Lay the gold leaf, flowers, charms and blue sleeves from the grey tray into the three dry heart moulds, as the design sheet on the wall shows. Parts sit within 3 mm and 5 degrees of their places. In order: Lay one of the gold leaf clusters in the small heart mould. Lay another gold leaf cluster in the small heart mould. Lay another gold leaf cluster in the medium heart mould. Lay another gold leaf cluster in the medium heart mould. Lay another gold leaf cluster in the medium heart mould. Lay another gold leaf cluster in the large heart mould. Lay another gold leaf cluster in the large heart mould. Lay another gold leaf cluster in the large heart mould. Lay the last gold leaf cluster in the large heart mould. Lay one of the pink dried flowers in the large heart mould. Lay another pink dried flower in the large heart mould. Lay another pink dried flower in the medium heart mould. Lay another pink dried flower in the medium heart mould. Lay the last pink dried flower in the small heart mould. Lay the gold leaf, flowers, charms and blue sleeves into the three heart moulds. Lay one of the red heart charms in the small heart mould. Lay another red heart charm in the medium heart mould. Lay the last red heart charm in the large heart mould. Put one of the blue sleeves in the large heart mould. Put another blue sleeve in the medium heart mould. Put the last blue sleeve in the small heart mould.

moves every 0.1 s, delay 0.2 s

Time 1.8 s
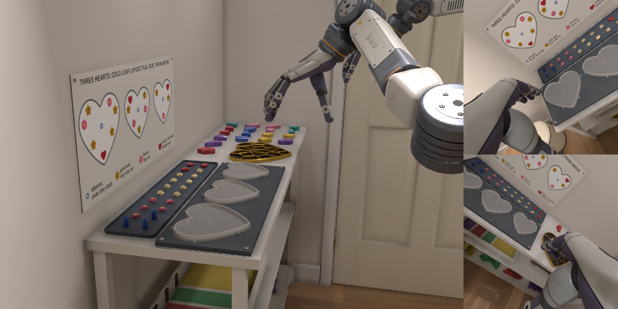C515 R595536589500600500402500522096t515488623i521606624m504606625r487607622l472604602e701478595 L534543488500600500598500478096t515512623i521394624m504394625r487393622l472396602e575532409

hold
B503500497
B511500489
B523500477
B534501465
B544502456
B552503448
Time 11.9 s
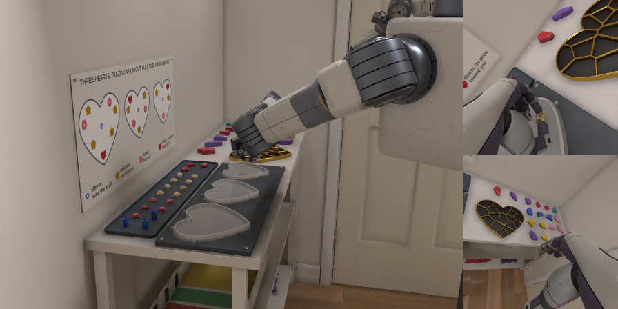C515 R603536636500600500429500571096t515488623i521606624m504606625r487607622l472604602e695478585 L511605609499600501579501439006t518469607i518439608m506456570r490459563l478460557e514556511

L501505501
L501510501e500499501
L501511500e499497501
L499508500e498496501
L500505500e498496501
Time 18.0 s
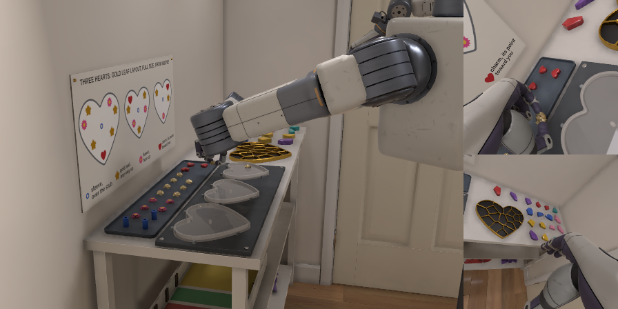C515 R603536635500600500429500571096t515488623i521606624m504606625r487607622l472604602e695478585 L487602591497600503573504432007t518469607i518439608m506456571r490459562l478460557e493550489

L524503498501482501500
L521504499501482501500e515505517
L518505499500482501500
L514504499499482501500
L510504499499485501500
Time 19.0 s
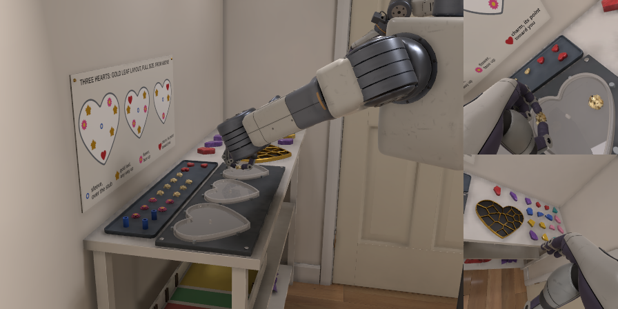C515 R603536635500600500429500571096t515488623i521606624m504606625r487607622l472604602e695478585 L504605589493600502597507478007t518469607i518439608m506456571r490459562l478460557e506557503

L500506500
L500511500
L500512500
L500509501
L500506501
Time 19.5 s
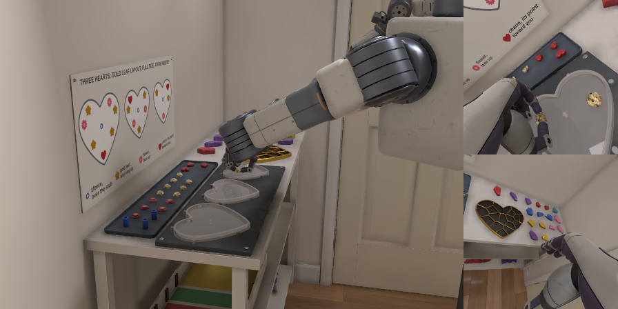C515 R603536635500600500429500571096t515488623i521606624m504606625r487607622l472604602e695478585 L504608589493600501597507478007t518469607i518439608m506456571r490459562l478460557e507558503

L500504500
Lt500500499i500501500
Lt500501500i500499500
Lt500503501i500497500
Lt500502500
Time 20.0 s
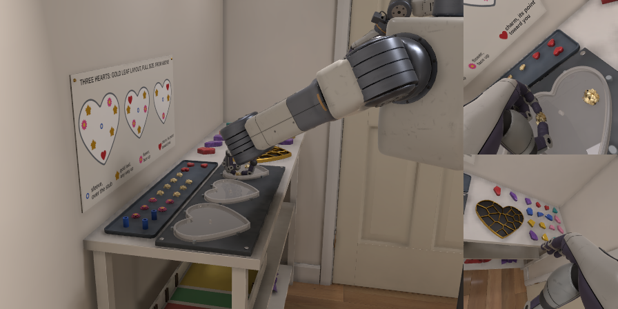C515 R603536635500600500429500571096t515488623i521606624m504606625r487607622l472604602e695478585 L504610589493600501597507478007t518469607i518439608m506456571r490459562l478460557e508559503

hold
L500499500t500501500
L500496500t500499500m500500501r500500501l500500501
L500491500t499503500i499496500m500500502r500500502
L499488500500503500500m500500503l500500502
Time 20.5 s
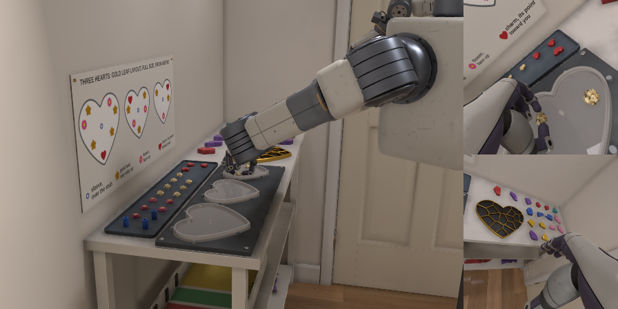C515 R603536635500600500429500571096t515488623i521606624m504606625r487607622l472604602e695478585 L504610589493600501597507478010t518472607i518436608m506456571r490459562l478460557e508559503

L495486501500506500500r500500502
L488486502500511499500t500501500
L481488502499515499500m500500501r500500501l501501501e480487486
L474493502499518499500
L469496504500518499500
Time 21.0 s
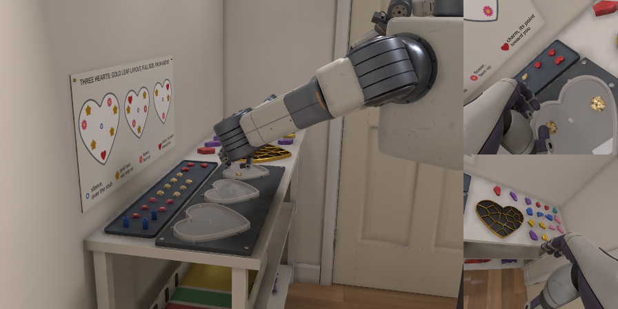C515 R603536636500600500429500571096t515488623i521606624m504606625r487607622l472604602e695478585 L500604590494600502594506467015t517474607i517432608m506457574r490459565l478460559e504556501

L465498504500518498500r500500501
L464499505500518498500
L464500504500518499500
L464500504500518499500
L464501505499519499500
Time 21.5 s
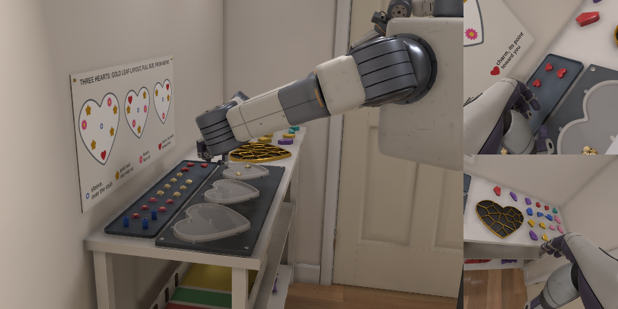C515 R603536635500600500429500571096t515488623i521606624m504606625r487607622l472604602e695478585 L484602592497600502578504438015t517474607i517432608m506457574r490460566l479461560e495551493

L465502505499518499500
L468504504499518499500
L471505504500518499500
L477506503500518500500
L482507502500518500500
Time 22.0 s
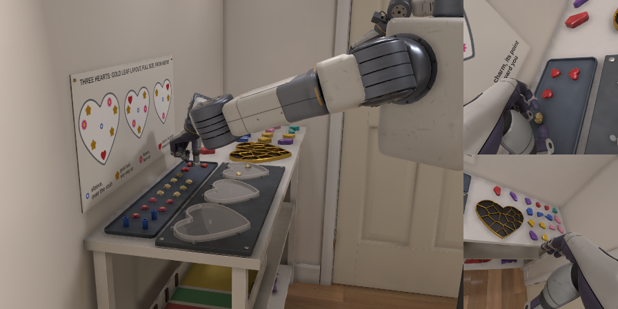C515 R603536635500600500429500571096t515488623i521606624m504606625r487607622l472604602e695478585 L466603594500600500554501416015t517474607i517432608m506457574r490459566l479461560e492547491

L487506502500515500500
L491505502499511500500
L496503501
L499501500500502501500
hold
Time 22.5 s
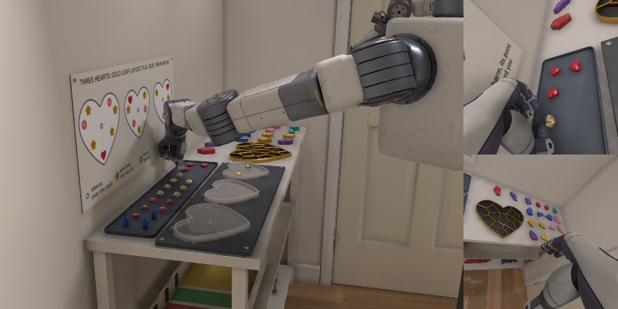C515 R602536635500600500429500571096t515488623i521606624m504606625r487607622l472604602e695478585 L458606595501600500530499405015t517474607i517432608m506457574r490459566l479461560e496546497

hold
L501508500
L502515500500499500500
L502517500
L501513500
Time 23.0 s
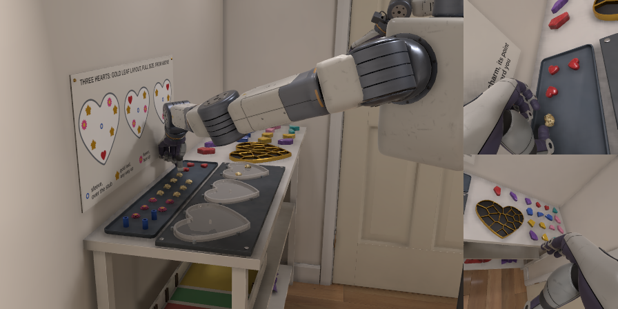C515 R603536635500600500429500571096t515488623i521606624m504606625r487607622l472604602e695478585 L458607595500600500530500404015t517474607i517432608m506457574r490459566l479461560e496546497

L500509500
L500506500
hold
hold
Lt501495500i501505500
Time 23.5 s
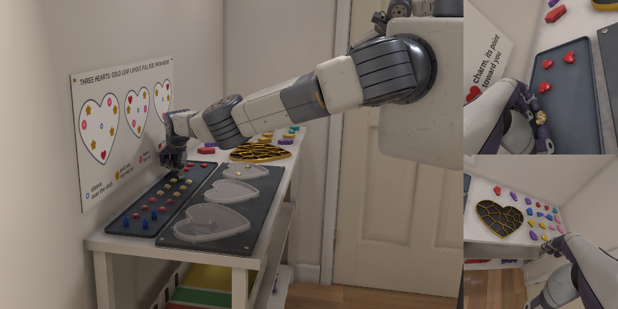C515 R603536635500600500429500571096t515488623i521606624m504606625r487607622l472604602e695478585 L458613595500600500530500405015t517474607i517432608m506457574r490459566l479461560e498549499

hold
hold
Li500505500
Lt500499500
Lt500498500i500505501
Lt500501499i500501499r500500499
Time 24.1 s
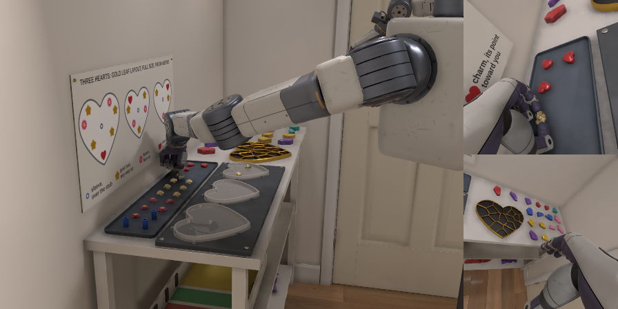C515 R603536635500600500429500571096t515488623i521606624m504606625r487607622l472604602e695478585 L458613595500600500530500405008t518470607i518437607m506457574r490459566l479461560e498549499

Lm500500498r500500498l500500499
Lt500498499i500502499m500500497r500500497l500500498
L500498499
L500493499t500498500m500500498l500499498
L501485499500502500500r500500499e492492494
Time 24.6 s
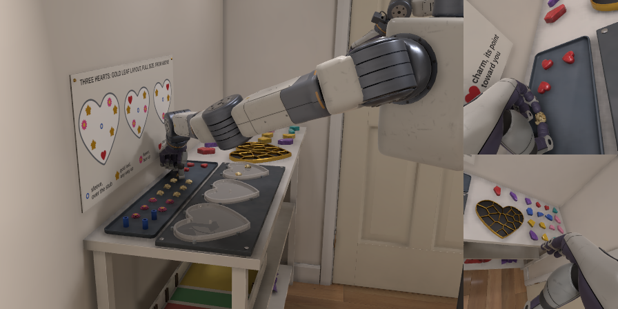C515 R603536635500600500429500571096t515488623i521606624m504606625r487607622l472604602e695478585 L458613595500600500530500405008t518470606i518438607m506457573r490460565l479461559e498549499

L503479498500504500500e489490490
L510477491500507500500e484494479
L518479482500510499500e480498468
L527487472500512499500e479502458
L534495466500512499500
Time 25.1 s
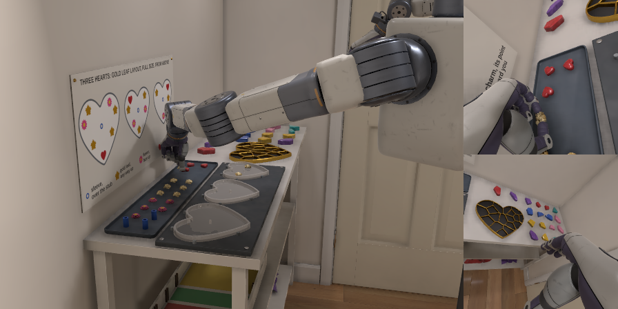C515 R603537636500600500429500571096t515488623i521606624m504606625r487607622l472604602e695478585 L461606593499600500525500403006t518469607i518439608m506457571r490460563l479460557e494546494

L537499465500512499500
L537500465500513499500
L537500465500513499500
L536502466500513499500
L531504470499513500500e496500472
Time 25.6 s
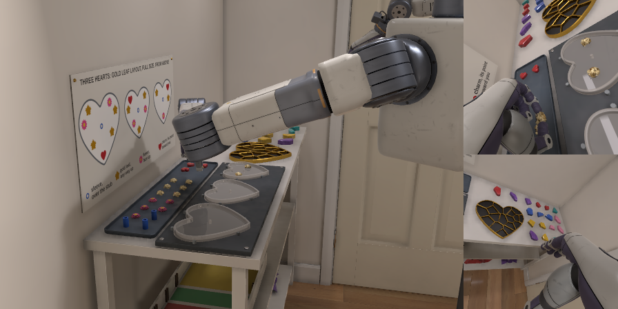C515 R603536635500600500429500570096t515488623i521606624m504606625r487607622l472604602e695478585 L477602577500600500503500400006t518469607i518439608m506457571r490460563l479460557e485549471

L526506475499512500500e497498479
L519507482500510499500
L512507488500507499500
L506504495500504499500
hold
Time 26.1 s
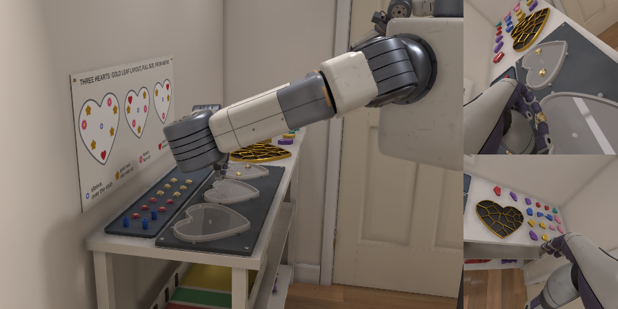C515 R603536635500600500429500571096t515488623i521606624m504606625r487607622l472604602e695478585 L493604563499600500482500402006t518469607i518439608m506457571r490460563l479460557e483549457

hold
L500500500
L500501500
L501506500499500500500
L501511500
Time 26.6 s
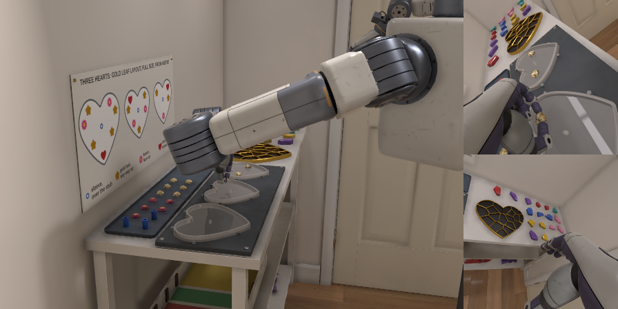C515 R603536635500600500429500571096t515488623i521606624m504606625r487607622l472604602e695478585 L494605561500600500478501402006t518469607i518439608m506457571r490460563l479460557e483550456

L501512499
L500509499
L500506500
L500504501
Li500501500
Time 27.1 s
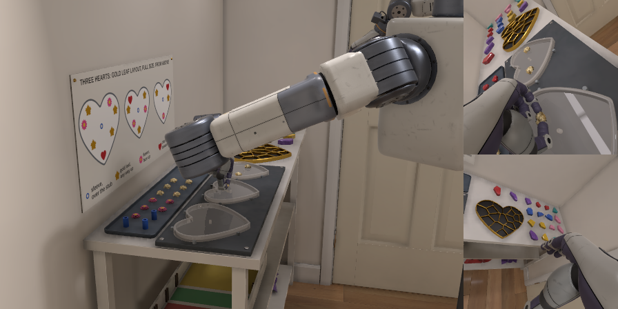C515 R603536635500600500429500571096t515488623i521606624m504606625r487607622l472604602e695478585 L495610561500600500478500402006t518469607i518439608m506457571r490460563l479460557e484552457

Lt500501500i500499500
Lt500503500i500497500
hold
hold
L500499500t500499500
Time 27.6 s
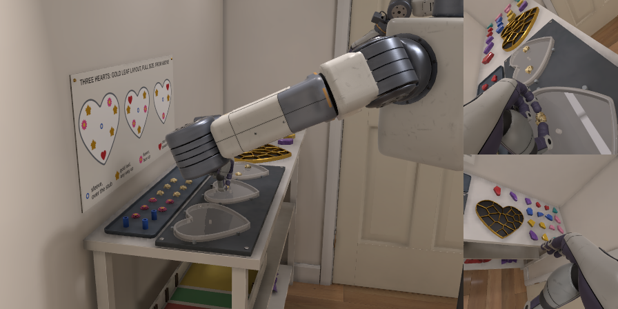C515 R603536635500600500429500571096t515488623i521606624m504606625r487607622l472604602e695478585 L495611561500600500478500402009t518471607i518437608m506457571r490460563l479460557e485552457

L500496500t500499500
L499491500t500503500i499496500m500500501r500500501
L496485502500497500500m500500502r500500502l500500501
L492481505500494500500m500500503l500500502
L481484513500489500500r500500502
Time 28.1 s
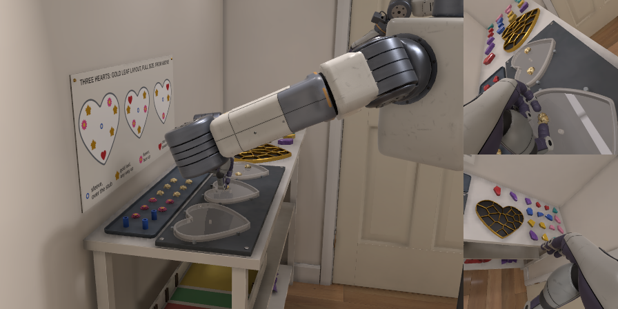C515 R603536635500600500429500571096t515488623i521606624m504606625r487607622l472604602e695478585 L494608561500600500479500402012t518473607i518434608m506457571r490460563l479460557e484551457

L470490520500484500500t499500500
L460495526500482500500m500500501l500501501
L457500528500482500500
L461505526500481501500
L468508521500482501500e505499524
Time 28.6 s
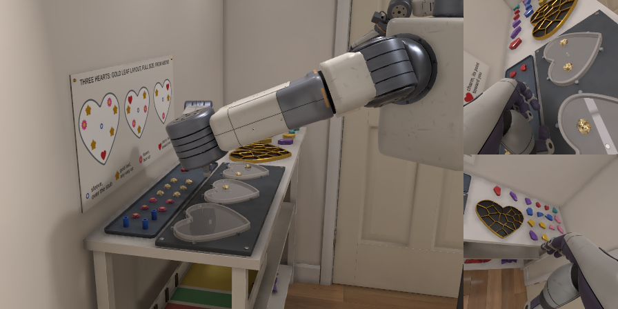C515 R603536635500600500429500571096t515488623i521606624m504606625r487607622l472604602e695478585 L480602570501600500503500400015t517475607i517432608m506457574r490460565l478461559e484549463

L477509515500485501500
L485508509500489501500
L493505505501494501500
hold
hold
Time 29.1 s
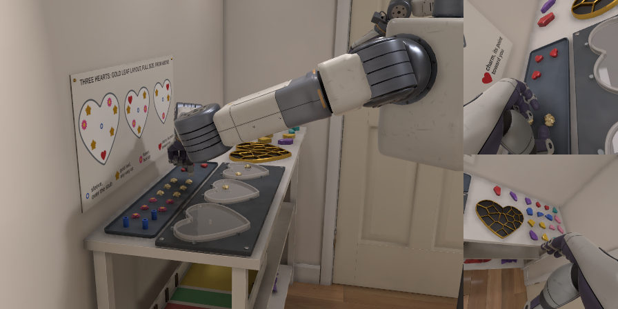C515 R603536636500600500429500571096t515488623i521606624m504606625r487607622l472604602e695478585 L467606579500600499530499405015t517474607i517432608m506457574r490460565l478461559e486549475

hold
L502508500
L503515500
L503517500
L501513500
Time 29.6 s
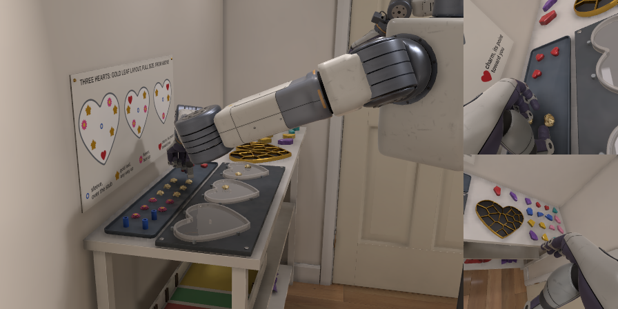C515 R603536635500600500429500571096t515488623i521606624m504606625r487607622l472604602e695478585 L467608579500600500530500405015t517474607i517432608m506457574r490460565l478461559e487550475

L500509500
L500506500
hold
hold
Lt501495500i501505501
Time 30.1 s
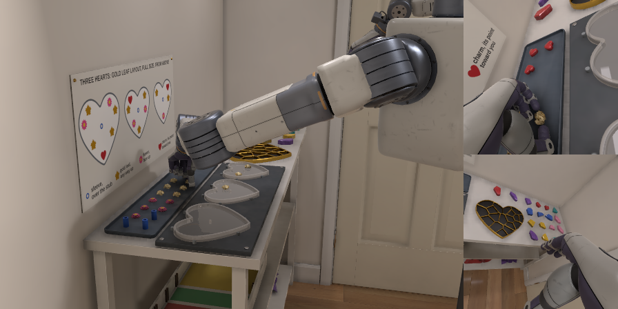C515 R603536635500600500429500571096t515488623i521606624m504606625r487607622l472604602e695478585 L467613579500600500530500405015t517474607i517432607m506457574r490460565l478461559e488553476

hold
hold
Lt500498500i500505500
Lt500499500i500505500
Lt500498500i500505500
Lt500501499i500501499
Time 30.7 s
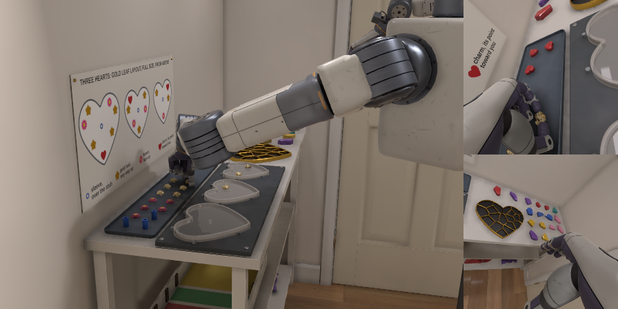C515 R603536635500600500429500571096t515488623i521606624m504606625r487607622l472604602e695478585 L467613579500600500530500405008t518470607i518437608m506457574r490460565l478461559e488553476

Lt500500499i500501499m500500499r500500499l501500499
L500501499t500499499i500502499m500500498r500500498l501500498
L500497500m500500497
L500492500r500500498l500499498
L501483499500502500500m500500498
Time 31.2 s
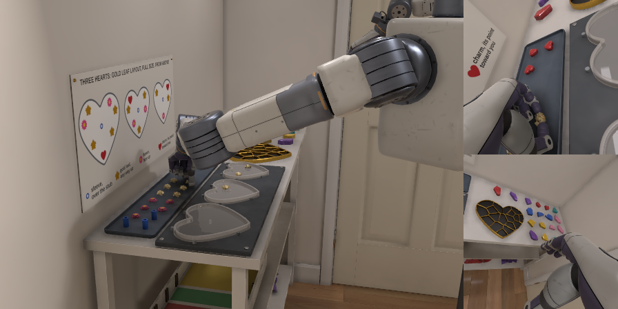C515 R603536635500600500429500571096t515488623i521606624m504606625r487607622l472604602e695478585 L467613579500600500530500405007t517470606i518439607m506457573r490460565l479461558e488553476

L505476496500504500500
L517476487500506500500
L530481478500508500500e490492473
L538490470500510499500
L542497467500510499500
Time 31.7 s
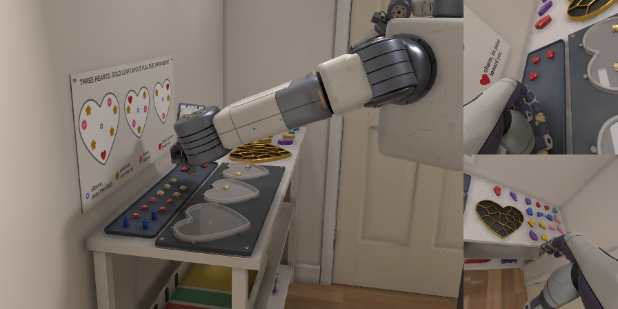C515 R602536636500600500429500571096t515488623i521606624m504606625r487607622l472604602e695478585 L471605577500600500525500403007t518469607i518439608m506457570r491460563l479460556e486550471

L545501465499510499500
L545501467499510499500
L541504470500510499500
L534507474500510500500e500499479
L524507481499508500500
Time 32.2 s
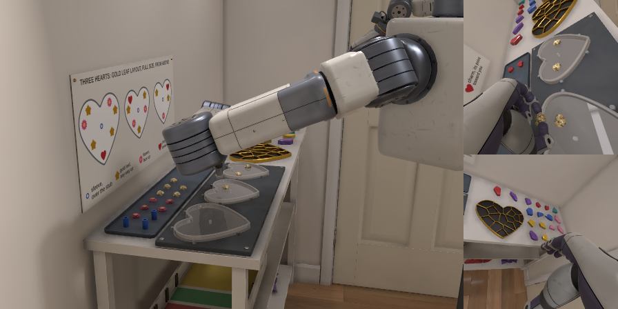C515 R602536635500600500429500570096t515488623i521606624m504606625r487607622l472604602e695478585 L492602560500600500508500400007t518469607i518439608m506457570r491460563l479460556e483550454

L516507488499506499500
L508505494
L503502498
hold
hold
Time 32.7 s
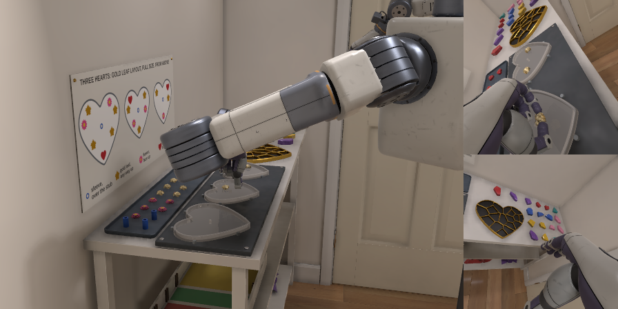C515 R603536635500600500429500571096t515488623i521606624m504606625r487607622l472604602e695478585 L504605551500600500496500400007t518469607i518439608m506457570r491460563l479460556e484550447

L501506500
L502511500
L502512500
L500509500
L499506500
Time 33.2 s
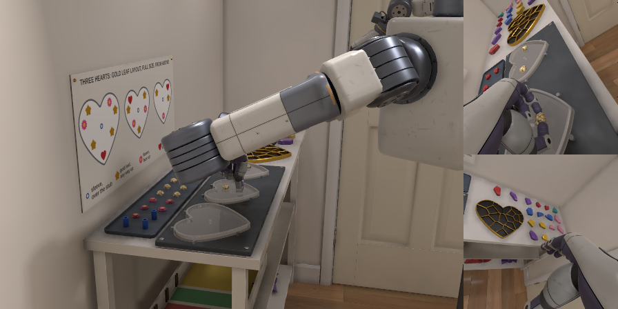C515 R603536635500600500429500571096t515488623i521606624m504606625r487607622l472604602e695478585 L505608551500600499496499400007t518469607i518439608m506457570r491460563l479460556e484551447

L500504500
Li500501500
Lt500501500i500499500
Lt500503501i500497500
hold
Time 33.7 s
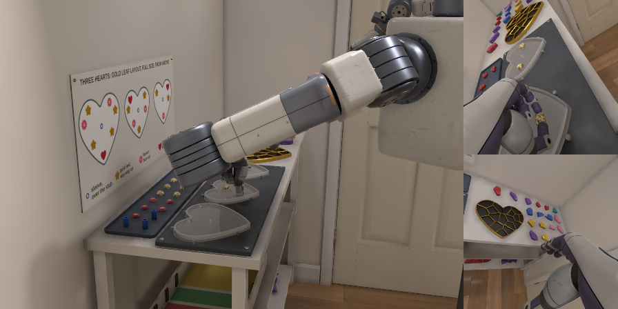C515 R603536635500600500429500571096t515488623i521606624m504606625r487607622l472604602e695478585 L505611551500600500496500400007t518469607i518439608m506457570r491460563l479460556e485552447

Lt500502500
Lt500499499i500499500m500500501r500500501l500500501
L500496500m500500502
L499491500t500502500i499496500m500500503r500500502l500500502
L496485503501499500500r500500502
L490481506500497500500m500500502
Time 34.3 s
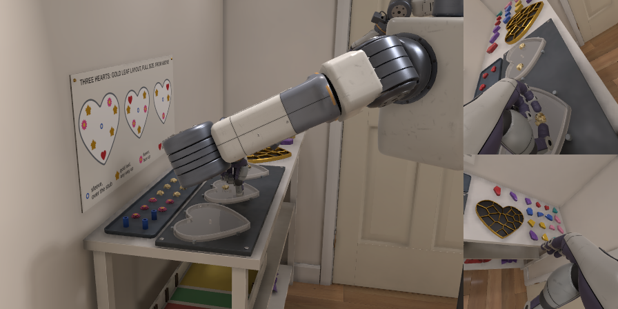C515 R603536635500600500429500571096t515488623i521606624m504606625r487607622l472604602e695478585 L505610551500600500496500400010t518471606i518436608m506457571r491460563l479460557e485552447

L478484513500495500500l500501501
L467490521500493500500
L458495527500492500500
L455498529500492500500r500500501
L453499529500492500500e500496527
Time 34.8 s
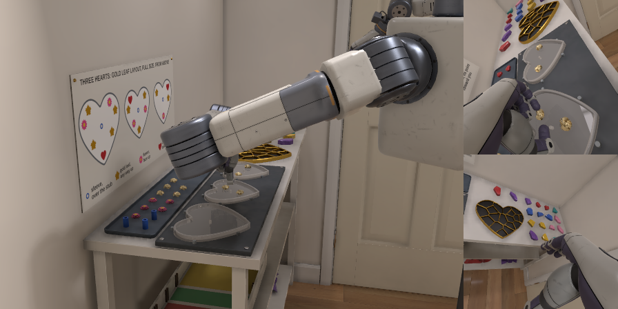C515 R603536635500600500429500571096t515488623i521606624m504606625r487607622l472604602e695478585 L496602556500600500503500400015t518474607i517432608m506457574r491460565l478461559e483549451

L453500529500492501500e501495530
L453500529500492501500e503495532
L455502528501492501500
L459505525501492501500
L466508521500492501500
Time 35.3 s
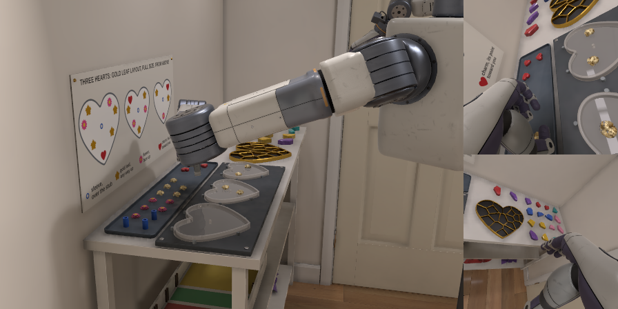C515 R603536635500600500429500571096t515488623i521606624m504606625r487607622l472604602e695478585 L472602571501600499517499401015t518474607i517432608m506457574r491460566l478461559e484547466

L475509516500493501500
L485509510501495501500
L492506505
hold
hold
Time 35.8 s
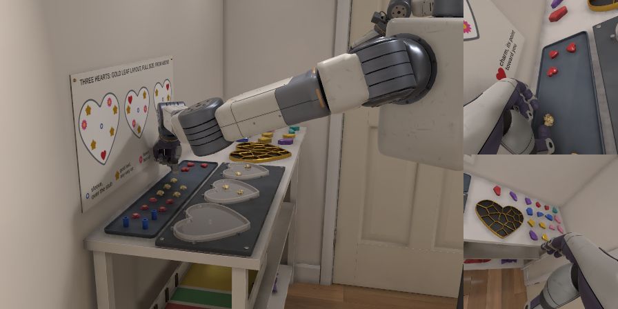C515 R603536636500600500429500571096t515488623i521606624m504606625r487607622l472604602e695478585 L456606581501600500529500404015t518474607i517432608m506457574r491460566l478461559e488548481

hold
L501507500
L502514500
L502516500499500500500
L501514500
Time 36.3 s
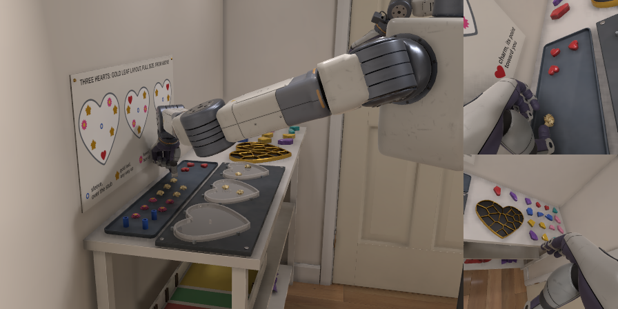C515 R603536635500600500429500571096t515488623i521606624m504606625r487607622l472604602e695478585 L455608582500600500530500405015t518474607i517432608m506457574r491460566l478461559e488548482

L501510500
L500506500
hold
hold
Lt500495499i501505500
